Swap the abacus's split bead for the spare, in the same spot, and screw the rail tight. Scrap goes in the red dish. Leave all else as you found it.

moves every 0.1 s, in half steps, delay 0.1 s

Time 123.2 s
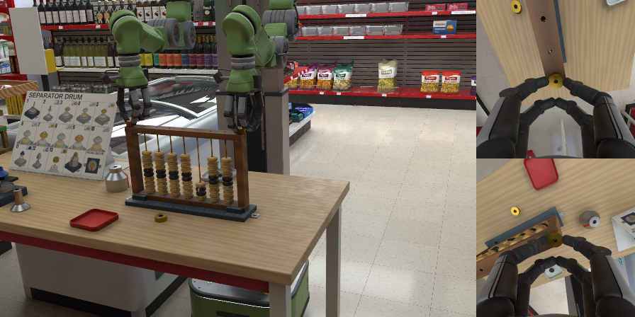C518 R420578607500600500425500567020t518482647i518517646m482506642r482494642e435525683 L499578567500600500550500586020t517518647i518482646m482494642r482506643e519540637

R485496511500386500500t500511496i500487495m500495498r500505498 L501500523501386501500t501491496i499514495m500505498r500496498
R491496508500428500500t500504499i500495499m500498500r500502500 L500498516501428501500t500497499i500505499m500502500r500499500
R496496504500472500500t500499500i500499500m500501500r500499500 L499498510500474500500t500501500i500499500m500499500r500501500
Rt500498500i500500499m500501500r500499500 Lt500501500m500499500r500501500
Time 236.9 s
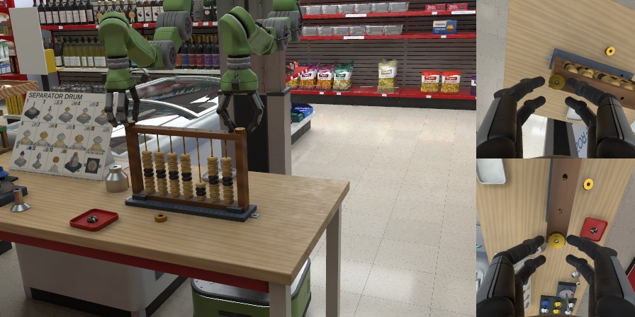C518 R413579604500600501485501401034t519475646i518525647m482525647r482475647e431541675 L495579573500600500400500504034t518525647i518475646m482475646r482524646e521528646

R506498487499388499500t500503501i500497500m500498500r500502500 L484498497500388500500t500496500i500502500m500502500r500498500
R505498494500428500500t500504499i500492498m500493498r500507498 L491498498500428500500t500495498i500507498m500507498r500492498
R501498501499482501500t500507497i500488495m500489496r500511496 L500498503500480500500t500491496i500514495m500514495r500486495
R498496511499546501500t500508497i500486495m500487496r500512496 L509498508500544500500t500485494i500522491m500522491r500478491
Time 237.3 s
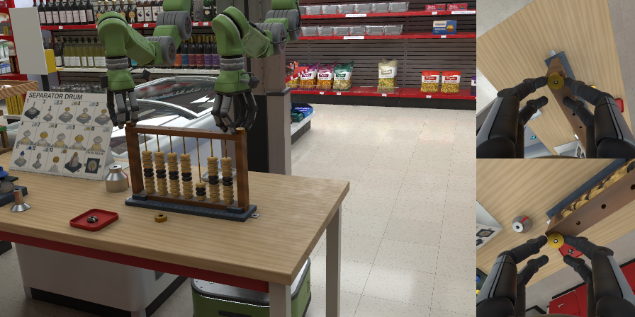C518 R413579601500600501556500417025t519480647i518521647m482520646r482480646e431538673 L491579572500600500424500435024t518520646i518480646m482480646r482520646e519530644

R497496519500594500500t500508498i500487496m500490497r500510497 L515498510499594501500i500520492m500517493r500483493
R497496521500616500500t500509497i500485495m500493498r500507498 L519496509499618501500t500486495i500519493m500509497r500490496
R499496523500620500500t500510497i500484495m500494498r500506498 L520498504500620500500r500493498
R501498523500622500500t500511496i500482494m500495498r500505498 L519498503500620500500
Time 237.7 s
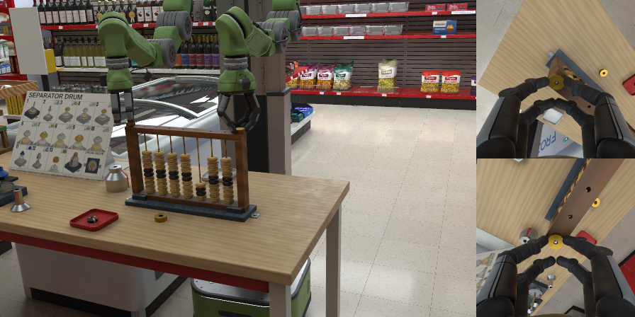C518 R413579603500600500505500400020t519482646i518518646m482507642r482493642e431541675 L494579573500600500401500484020t519519646i518483645m482494641r482506641e520529646

R503498521500614500500t500508497i500486495 L516498500499614499500t499488496i500513496m500505498r500495498
R502498515501572501500t500502499i500495498m500499499r500501499 L510500501500572500500t500496499i500504499m500502499r500498499
Rt500499500i500501500m500501500r500499500e502484507 L504498504500528500500t500501500i500499500m500499500r500500499
R500498506500504500500t500499500i500501500m500502500r500498500 Lt500502500m500499500r500501500
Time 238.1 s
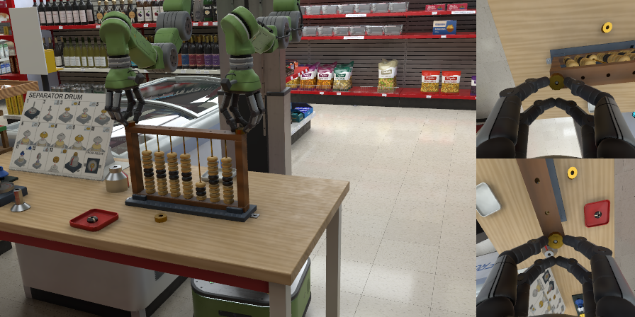C518 R414579606500600500436500423021t518482646i518519646m482506642r482493642e432544676 L497579572500600500416500555020t519519646i518483646m482494642r482506642e522526646

Rt500498500i500501500m500503501r500497501 Lt500502500i500499500m500498500r500502500
Rt500497500i500501499m500503500r500497500 Lt500502500i500499500m500498500r500503500
Rt500495500i500504499m500508501r500492501 Lt500504500i500496500m500493501r500507501
Ri500505500m500512503r500488503e502480507 L500498503t499503500i500494500m500488503r500512503
